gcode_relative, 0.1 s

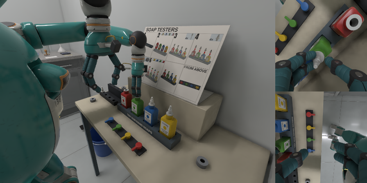R 294 -122 275, -1 0 -100, -96 -29 1, 49, tips 0 -33 145, 12 32 147, -12 32 146. L 472 -9 152, -3 -5 -100, 63 77 -6, 15, tips 0 16 146, 12 -17 147, -12 -16 147. Base. Camera 205 -490 427, 43 78 -44, 87 -48 0

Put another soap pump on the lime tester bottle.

T1 G91 G1 X0.0 Y0.0 Z0.0 A0.0 B0.0 C0.0 S48.8
T2 G91 G1 X-0.6 Y-0.8 Z10.0 A1.2 B-0.8 C0.6 S29.1
T2 M100 (index) 0.0 -1.3 0.0
